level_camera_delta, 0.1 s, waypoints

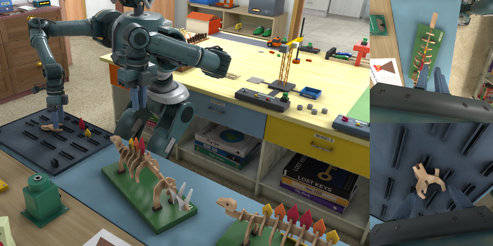R -501 705 1253, 1 99 -17, -10 17 98, 80. L -126 465 945, 0 100 0, 76 0 65, 15. Base. Camera 745, 1 49 87, 100 -3 0

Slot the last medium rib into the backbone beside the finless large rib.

R500508499500499500500 L500501500 B500500500
